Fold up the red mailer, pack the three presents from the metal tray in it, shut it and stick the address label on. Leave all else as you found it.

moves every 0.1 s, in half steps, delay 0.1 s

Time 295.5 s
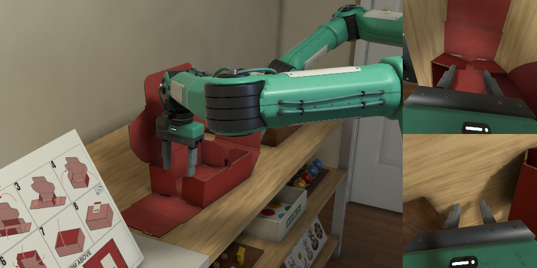C520 R539657655469595498447481417042e618577719 L486646577498600501416498554061e515575490

hold
hold
R497500501
R496500500
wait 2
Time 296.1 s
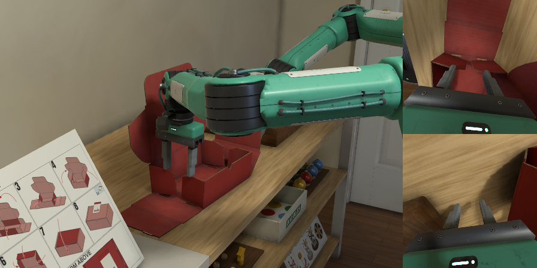C520 R539657655469595498447481418042e617577719 L486646577498600501416498554061e515575490

hold
R486504479495500502500 L503526499497500496503
R472508460492500502500e470508484 L503526499497500496503
R468508455494500503500 L501526498
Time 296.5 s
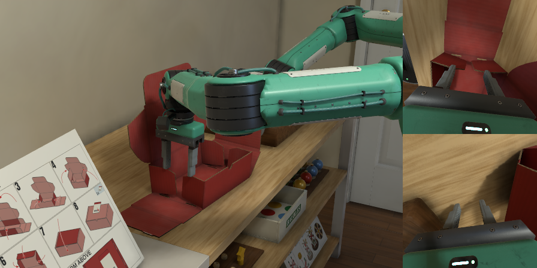C520 R536657651468595495447478418042e614578717 L487646577498600500416498554063e515575490

R469500460493500505500
R470484468493500505500
R467470473490500506500
R462470473487500507500
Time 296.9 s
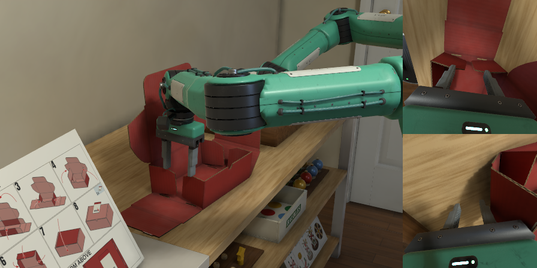C520 R529654643465593490448471420042e609579714 L487646577498600500416498554063e515575490

R460476469485500508500
R457482470486504517500
R455486473489508528500
R461482483489510533500
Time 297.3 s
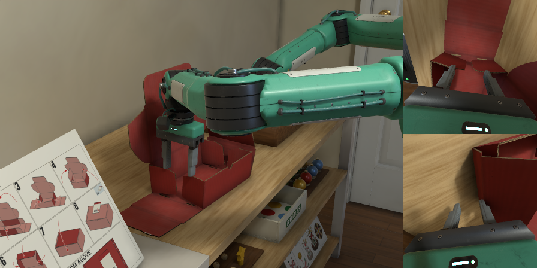C520 R520650637453586482450457425042e607582713 L487646577498600500416498554063e515575490

R468478492489510533500
R469482490490512531500
R469490481493512526500
R469500474497506514500
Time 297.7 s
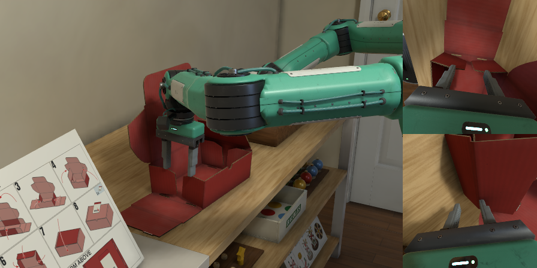C520 R513646634433572481456441433042e610590713 L487646577498600500416498554063e515575490

R470506472
R474510472506500497500e462494474
R480514473515500490500
R486514479520500484500
